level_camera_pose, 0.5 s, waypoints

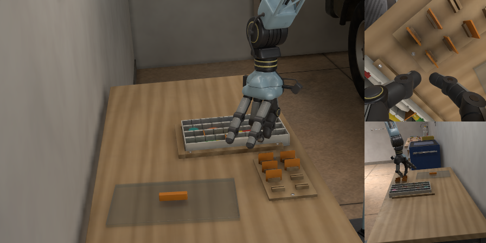R 177 633 1407, -5 100 -7, -59 -9 -80, 12, tips 0 -19 176, 30 124 157, 0 17 178, -30 125 157. Camera 723, -3 38 92, 100 7 0
R544658602495600493441491420012t500500500i500500500m500500500r500500500

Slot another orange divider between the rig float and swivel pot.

R546663572501600490500490400012t500499500m500501500
